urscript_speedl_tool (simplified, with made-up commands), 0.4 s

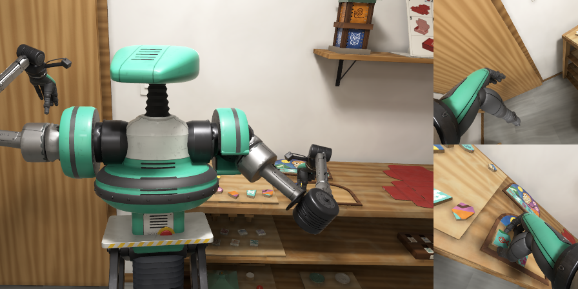R 358 631 1306, -1 100 3, -2 -3 100, 23, tips 15 21 124, 15 72 126, 7 45 63, -10 43 56, -22 42 51. L -580 352 1312, 0 100 1, 16 1 -99, 96, tips 15 12 123, 21 -106 124, 4 -106 125, -13 -107 122, -28 -104 102. Base. Camera 681, 2 33 94, 100 -5 0

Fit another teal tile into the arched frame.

right: speedl(in_tool([-0.004, -0.002, 0.009, -0.01, -0.01, 0.03]), a=5)
right: rq_move(235)
right: set_thumb([0.000, 0.000, 0.000])
right: set_index([0.000, 0.000, 0.000])
right: set_middle([0.000, 0.000, 0.000])
right: set_ring([0.000, 0.000, 0.000])
right: set_little([0.000, 0.000, 0.000])
left: speedl(in_tool([0.000, 0.000, 0.000, 0.00, 0.00, 0.00]), a=5)
left: rq_move(0)
left: set_thumb([0.000, 0.000, 0.000])
left: set_index([0.000, 0.000, 0.000])
left: set_middle([0.000, 0.000, 0.000])
left: set_ring([0.000, 0.000, 0.000])
left: set_little([0.000, 0.000, 0.000])
set_base([0.000, 0.000, 0.000])
